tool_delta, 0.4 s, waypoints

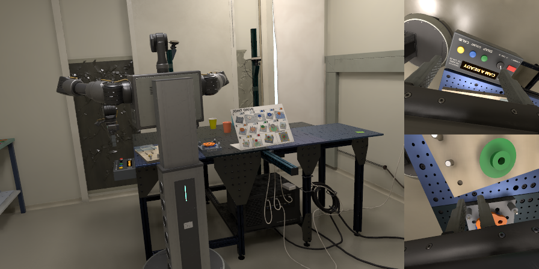R -95 471 2150, 0 100 0, -29 0 96, 21. L -583 425 1967, 0 100 0, -36 0 93, 102. Base. Camera 574, -1 20 98, 100 7 0

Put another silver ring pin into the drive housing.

R565471504500500498500 L500500500 B500500500
